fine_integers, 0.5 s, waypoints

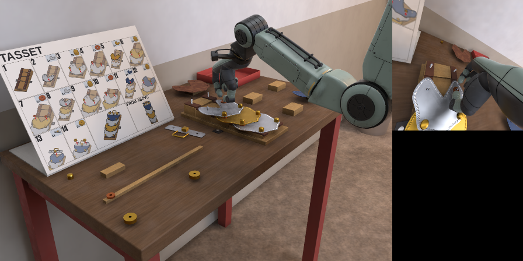R 601 4 848, 0 0 -100, 93 -36 0, 14, tips 22 33 129, 23 80 130, 8 53 89, -13 48 80. Base. Camera -190 783 1277, 69 -58 -43, -65 -76 -1
60085,355,84796,25920,17704,45,1444,2212,3284,12879,2300,8008,13034,822,5267,8907,-1329,4820,7985,0,0,0

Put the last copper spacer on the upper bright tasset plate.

55965,19814,85274,25318,18566,-40,1462,2223,3315,12840,2272,8043,13017,822,5274,8850,-1330,4820,7996,14,0,1
